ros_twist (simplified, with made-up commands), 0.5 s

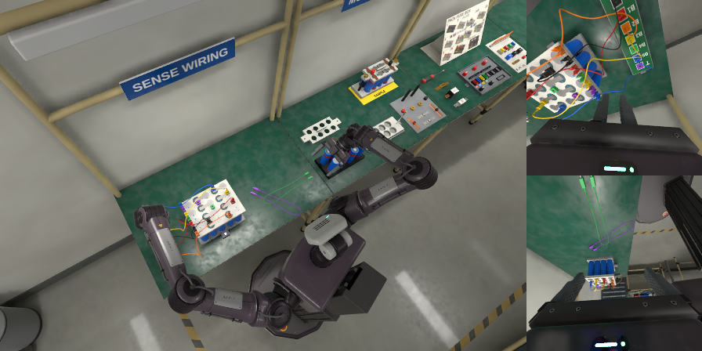R 269 -418 286, 23 63 -74, -94 34 0, 110. L 652 222 264, 16 -26 -95, 78 62 -4, 19. Base. Camera 139 322 1560, 21 -37 -91, -78 -62 7

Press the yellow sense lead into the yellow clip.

right_twist: {linear: {x: 0.000, y: -0.002, z: -0.001}, angular: {x: 0.00, y: 0.00, z: 0.00}}
right_gripper: {position: 0.110}
left_twist: {linear: {x: -0.070, y: -0.144, z: -0.011}, angular: {x: 0.62, y: -0.41, z: -1.03}}
left_gripper: {position: 0.019}
cmd_vel: {linear: {x: 0.000, y: 0.000}, angular: {z: 0.000}}
